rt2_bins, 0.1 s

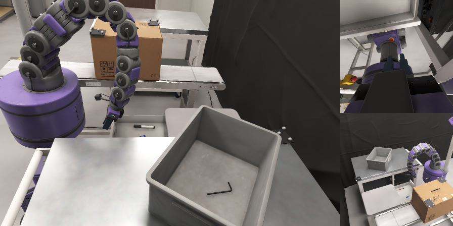R 288 -111 237, -41 2 -91, -5 -100 0, 21. Base. Camera 372 -955 1000, 20 75 -63, 98 -18 10

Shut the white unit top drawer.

0 119 135 112 128 128 128 199 128 128 128
